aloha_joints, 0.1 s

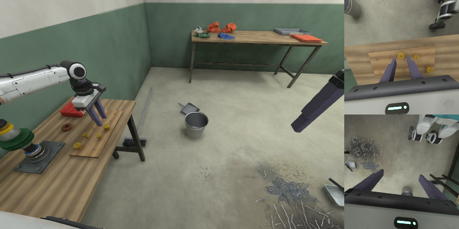R joints 132 59 -108 106 -65 102 -134, 400 -300 325, 0 0 -100, 0 100 0, 128. L joints 84 62 -91 78 89 -83 114, 503 448 89, 0 0 -100, -99 -15 0, 39. Torso joints 377. Base. Camera 150 17 549, 70 15 -70, 21 -98 0
[1.467, 1.091, -1.590, 1.353, 1.551, -1.451, 1.987, 0.30, 2.299, 1.034, -1.882, 1.851, -1.133, 1.780, -2.335, 1.00, 0.377, 0.000, 0.000, 0.000]

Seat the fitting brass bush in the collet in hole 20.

[1.447, 1.077, -1.592, 1.345, 1.545, -1.430, 1.993, 0.30, 2.299, 1.033, -1.883, 1.850, -1.133, 1.780, -2.335, 1.00, 0.377, 0.000, 0.000, 0.000]
